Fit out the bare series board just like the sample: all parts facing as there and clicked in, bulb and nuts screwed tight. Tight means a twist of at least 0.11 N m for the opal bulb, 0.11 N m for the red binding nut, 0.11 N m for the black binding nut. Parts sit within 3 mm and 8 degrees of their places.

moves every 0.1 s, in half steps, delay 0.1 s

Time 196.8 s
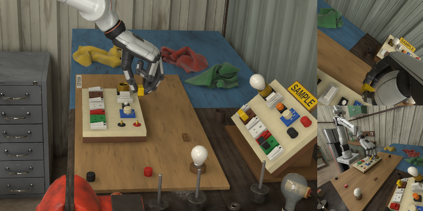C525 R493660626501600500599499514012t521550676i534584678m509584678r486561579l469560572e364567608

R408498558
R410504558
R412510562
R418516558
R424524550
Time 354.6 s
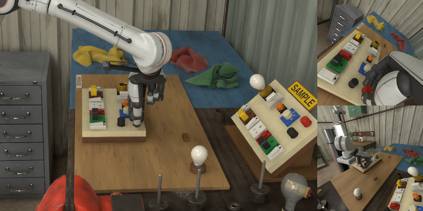C525 R495675601499600500493500600012t522547676i534580678m509580678r486557587l471557578e406585593

R496498500500540498500t501513496r500501496l500501497
R498498500500566498500t501515495i498493497m499491496r500501496l500501497
R498500500500590498500t501517495i498492497m499490496
R496498500500594498500t501518495r499502498l500501498
R496498500500588498500i498492497l500501499
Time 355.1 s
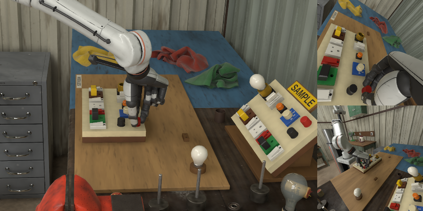C525 R495675601498600500540501592011t522547676i534580678m508579678r486558581l469559573e394577595

R496498500498578496500t501517495m500491496r499502499
R496498502498568496500
R496498502498558496500
R496498502498552498500
R496498502498548498500
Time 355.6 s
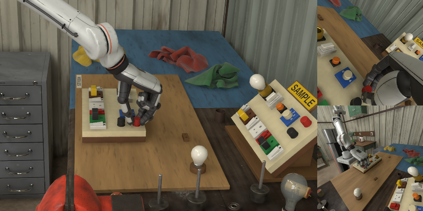C525 R495675600499600501590501544010t522548676i533580678m508579678r485560580l469560572e376569602

R496498502498542498500
R496498502498536500500
R498498502498534500500
R498498502498534500500
R496498502498534500500
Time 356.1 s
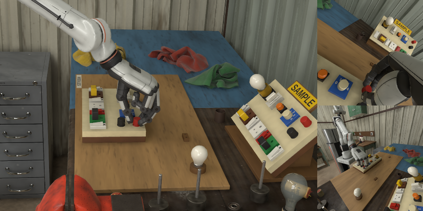C525 R495675600500600501600500506010t522548676i533580678m508579678r485560580l469560572e369568605

R498498502500534500500t499516495r500501499
R498498502500536500500
R496498504498536500500
R498498502498536500500
R498498502498536502500
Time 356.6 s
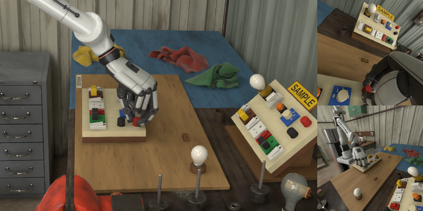C525 R495675600500600501596500473010t522548676i533580678m508579678r486561579l469560572e367567607

R498498502498536502500
R498500502500548500500
R496498502500566500500
R498498502498578502500
R498500502498586502500
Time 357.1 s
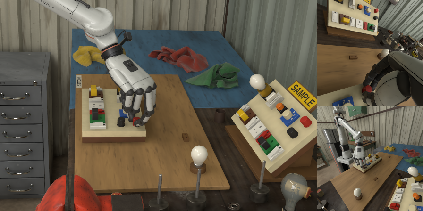C525 R495675600501600501575500434010t522548676i534580678m508579678r486561579l469560572e372568609

R498498502498592502500
R498498502500596502500
R498500502500600504500
R498500500500602504500
R498498500500602502500
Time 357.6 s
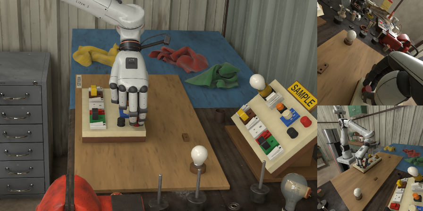C525 R495675601502600500497500400010t522548676i534580678m509579678r486561579l469560572e394576615

R498500502500576502500
R498500502502536502500
R498498500502510502500
hold
R498498502
